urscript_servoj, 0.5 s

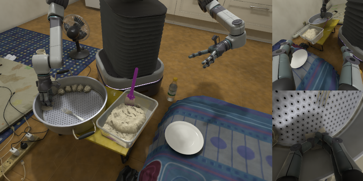R joints -20 26 17 100 30 -39 18, 316 -592 271, 30 -13 -94, 84 -43 33, 0, tips 0 -4 143, 12 1 146, -12 1 146. L joints 14 43 -3 115 105 -77 -11, 491 201 502, -6 -91 -41, -94 20 -29, 126, tips 0 75 145, 12 -74 147, -12 -74 147. Torso joints 17. Camera 1085 -425 994, -67 31 -68, 38 92 5
servoj([-0.3461, 0.4502, 0.3009, 1.7506, 0.5313, -0.6888, 0.3125]) # right
rq_move(255) # right
set_thumb([0.000, -0.004, 0.143]) # right
set_index([0.012, 0.001, 0.146]) # right
set_middle([-0.012, 0.001, 0.146]) # right
servoj([0.2465, 0.7522, -0.0590, 2.0008, 1.8253, -1.3432, -0.1946]) # left
rq_move(0) # left
set_thumb([0.000, 0.075, 0.145]) # left
set_index([0.012, -0.074, 0.147]) # left
set_middle([-0.012, -0.074, 0.147]) # left
set_torso([0.017])

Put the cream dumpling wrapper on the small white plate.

servoj([-0.3422, 0.4577, 0.3087, 1.7364, 0.5236, -0.7187, 0.3270]) # right
set_thumb([0.000, 0.002, 0.141]) # right
set_index([0.012, -0.005, 0.143]) # right
set_middle([-0.012, -0.005, 0.143]) # right
servoj([0.2464, 0.7526, -0.0586, 2.0018, 1.8253, -1.3430, -0.1939]) # left
